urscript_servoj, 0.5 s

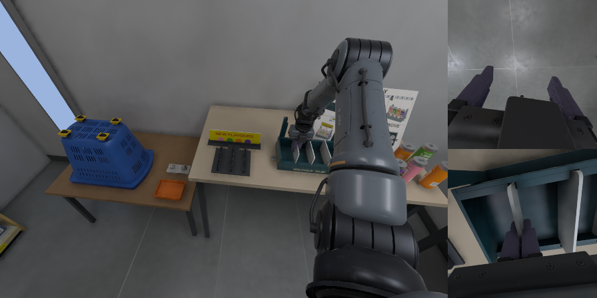R joints -9 118 -78 80 -2 37 -9, 93 -800 877, 0 0 -100, -98 -22 0, 8. L joints 28 -5 -9 68 0 -96 9, 584 153 746, 0 0 -100, 0 -100 0, 94. Torso joints 387. Base. Head -70 45. Camera 187 -77 1523, 24 -67 -71, -94 -34 0
servoj([-0.1509, 2.0521, -1.3652, 1.4032, -0.0418, 0.6466, -0.1506]) # right
rq_move(235) # right
servoj([0.4936, -0.0810, -0.1508, 1.1790, 0.0066, -1.6786, 0.1644]) # left
rq_move(0) # left
set_torso([0.387])
set_base([0.000, 0.000, 0.0000])
set_head([-1.2267, 0.7837])

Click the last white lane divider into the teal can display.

servoj([-0.1632, 2.0040, -1.3486, 1.3767, -0.0504, 0.6228, -0.1569]) # right
rq_move(255) # right
servoj([0.4940, -0.0804, -0.1502, 1.1799, 0.0063, -1.6798, 0.1639]) # left
set_base([0.000, 0.000, 0.0002])
